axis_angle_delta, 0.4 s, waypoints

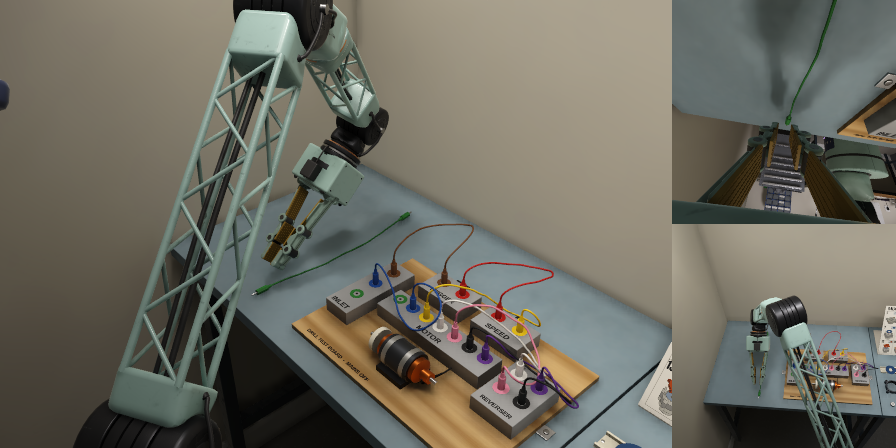R 454 -469 69, -1 73 -68, -100 -3 -2, 23. Camera -551 133 897, 67 -51 -55, -62 -78 -4

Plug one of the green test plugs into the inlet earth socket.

position: -1.0 3.2 -4.2; rotation: 0.97 0.11 -0.23 10.0
